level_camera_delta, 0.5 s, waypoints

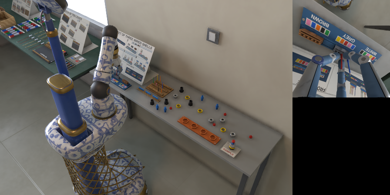R -279 1259 1739, 1 100 1, -71 0 70, 11, tips 0 -13 146, 12 7 146, -11 7 145. Base. Camera 2099, -3 66 75, 100 4 0

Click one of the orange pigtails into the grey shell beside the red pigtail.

R502446498500501500502t500499500i500500501m498500501 B500500500
